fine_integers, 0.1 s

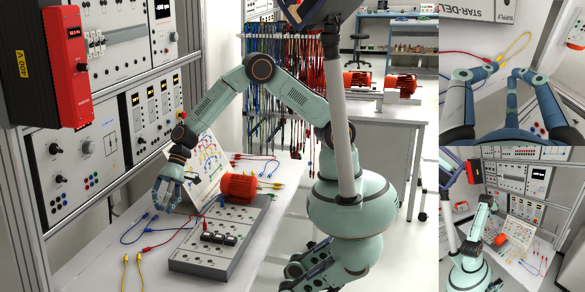R 464 433 170, 9 65 -75, 38 68 63, 19, tips 0 -34 147, 7 4 147, -9 5 147. Base. Camera -183 1585 881, 33 -87 -36, -94 -34 -3
46389,43307,16955,-6038,-28286,-10795,1853,0,-3377,14671,712,389,14681,-857,498,14666,0,0,0

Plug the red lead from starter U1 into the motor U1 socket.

47674,44234,15585,-1526,-29741,-9645,1812,0,-3375,14675,679,361,14684,-900,453,14692,-2,-16,1
